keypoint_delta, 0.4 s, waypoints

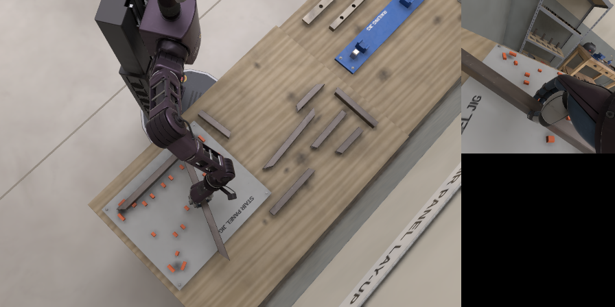R -94 1409 180, 5 98 -17, -92 -2 -40, 20, tips 12 23 104, 18 55 105, 3 55 105, -10 55 102, -24 54 92. Base. Camera 2347, 0 97 25, 100 0 0

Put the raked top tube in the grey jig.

R499500489475500483498500510t500525490i499487496m500495498r500496499l501498500 B500500500
